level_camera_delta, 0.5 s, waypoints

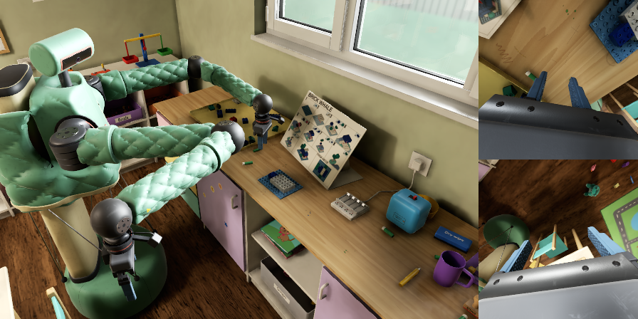R -302 754 553, 0 100 0, 24 0 -97, 110. L 82 899 1380, 1 100 0, -44 0 -90, 43. Camera 1712, -2 58 81, 100 3 0

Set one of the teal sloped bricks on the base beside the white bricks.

R500499500 L455522667500437500500
